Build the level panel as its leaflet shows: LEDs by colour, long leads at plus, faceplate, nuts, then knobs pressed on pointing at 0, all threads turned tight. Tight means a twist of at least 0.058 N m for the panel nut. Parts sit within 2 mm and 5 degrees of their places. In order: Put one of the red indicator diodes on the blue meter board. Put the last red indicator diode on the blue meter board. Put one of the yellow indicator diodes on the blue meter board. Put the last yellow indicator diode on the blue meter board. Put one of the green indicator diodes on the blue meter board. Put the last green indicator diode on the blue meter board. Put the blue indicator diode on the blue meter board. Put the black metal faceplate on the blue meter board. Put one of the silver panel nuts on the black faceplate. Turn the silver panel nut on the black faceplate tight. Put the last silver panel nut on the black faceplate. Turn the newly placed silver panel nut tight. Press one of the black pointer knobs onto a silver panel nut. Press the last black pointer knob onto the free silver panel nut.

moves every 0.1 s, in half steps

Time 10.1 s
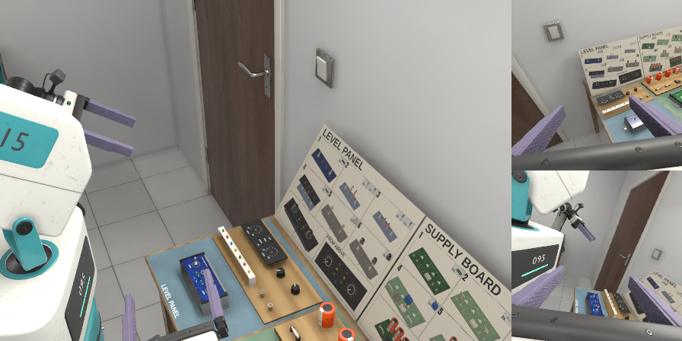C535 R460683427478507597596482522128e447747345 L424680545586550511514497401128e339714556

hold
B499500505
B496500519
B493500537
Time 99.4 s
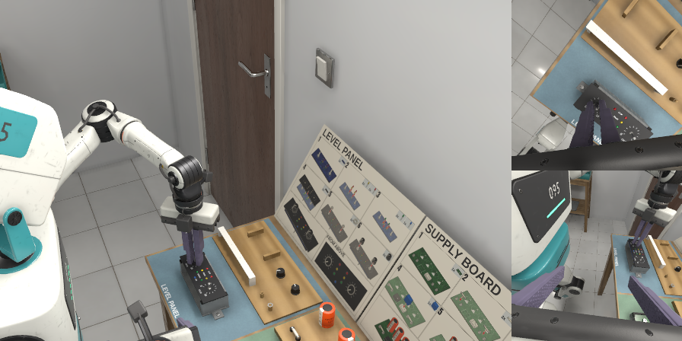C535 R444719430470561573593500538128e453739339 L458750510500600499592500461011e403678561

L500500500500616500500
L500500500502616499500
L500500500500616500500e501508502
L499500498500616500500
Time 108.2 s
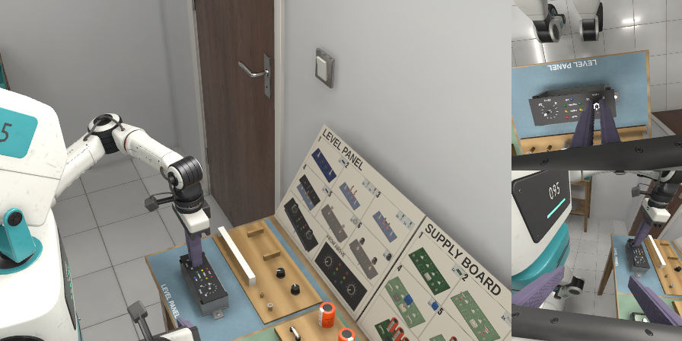C535 R444719430470561573593500538128e453739339 L459750510500600500465500594011e404688562

L499500498501610502500
L499500498501588502500
L499500498500560500500e498500501
L499502498500532500500
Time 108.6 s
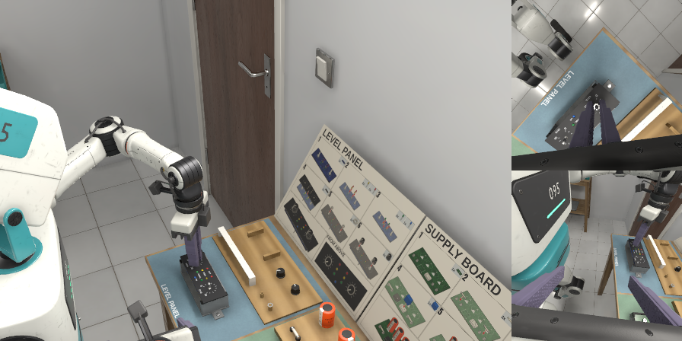C535 R444719430470561573593500538128e453739339 L458750510500600500528500596012e404690562

hold
hold
L500500500500500500510
L500500500500500500507
hold
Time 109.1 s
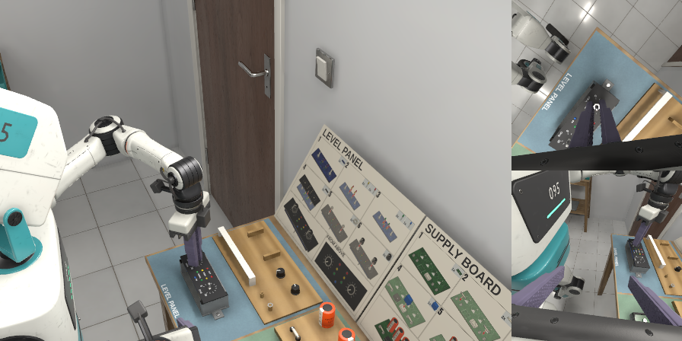C535 R444719430470561573593500538128e453739339 L458750510500600501533499595012e405689562

hold
L500498500
L500488500500490500500
L503476497499476498500
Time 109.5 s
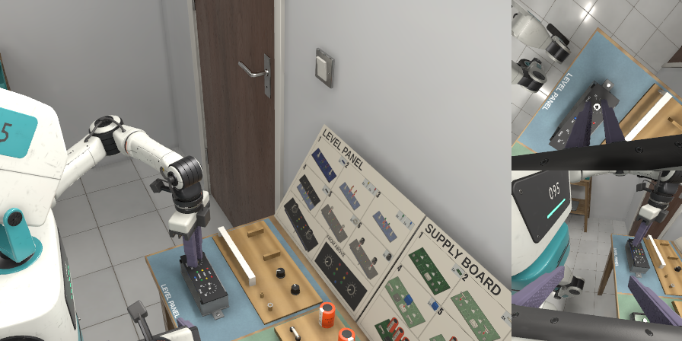C535 R444719430470561573593500538128e453739339 L458749510500600501530499595019e405689562

L517466489499454498500
L532466479500436500503
L548482470501420502500e545476463
L559498464500412500500e550480456
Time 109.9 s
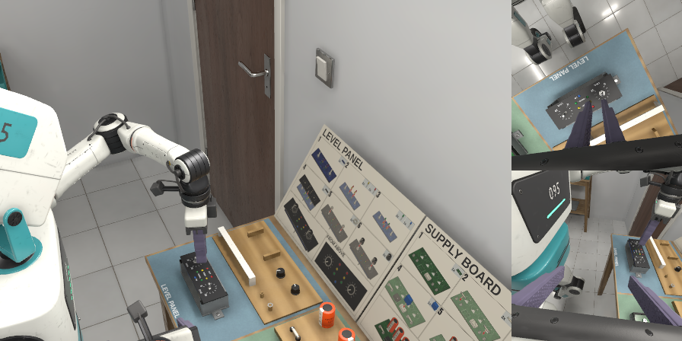C535 R444719430470561573593500538128e453739339 L465743506500600501485499599022e411685557

L561504460500404500500
L561506460499398498500
L561508460500396497500
L562508462502394499500
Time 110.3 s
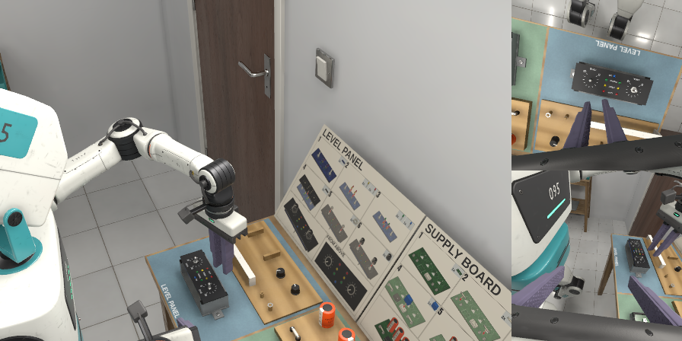C535 R444719430470561573593500538128e453739339 L476744498499600500428499569022e422683546

L562506462499394498500
L561506460499394498500
L561508460500396497500
L561510460500400497500
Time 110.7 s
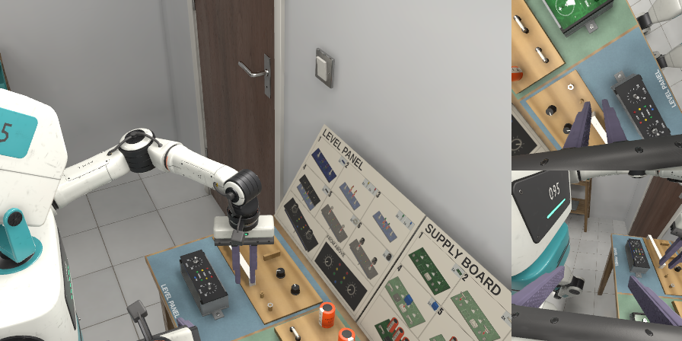C535 R444719430470562573593500538128e453739339 L490745490499600500400499496022e431683532

L560516463500406497500
L556526467502414499500
L541540474502426499500
L524550485500440497500
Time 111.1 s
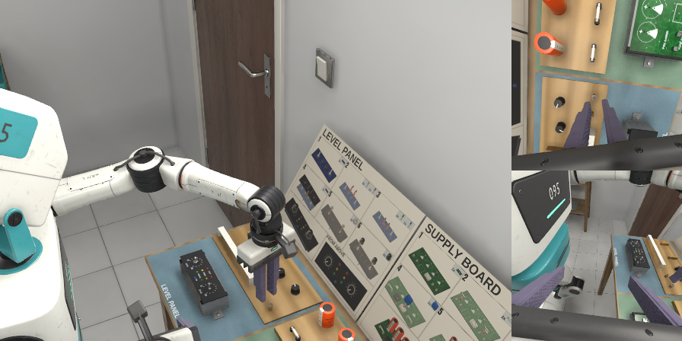C535 R444719430470561573593500538128e453739339 L503751481499600500429499430022e437686517

L510542497500464497500
L504524499499484498500
L500510500
hold
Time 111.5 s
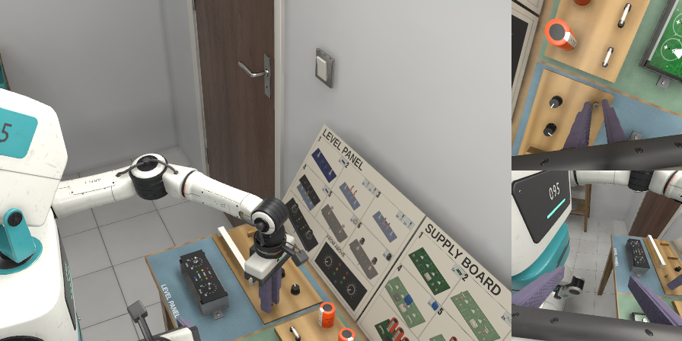C535 R444719430470561573593500538128e453739339 L504757481499600500443499418022e438689517

hold
hold
L500500500500500500478
hold
